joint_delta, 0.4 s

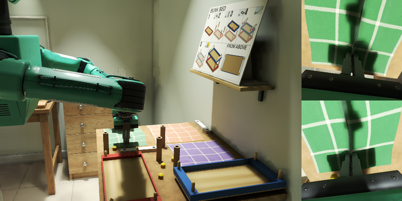R joints 79 3 -105 88 -101 74 -2, 499 103 13, 0 1 -100, 100 -1 0, 4. L joints 69 55 -92 111 71 -76 -32, 506 274 13, 0 0 -100, -100 1 0, 5. Torso joints 627. Base. Camera 361 -998 518, 22 94 -26, 97 -23 0

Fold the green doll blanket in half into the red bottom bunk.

R502501502501503502499496 L503502502502507493498495 B500500500
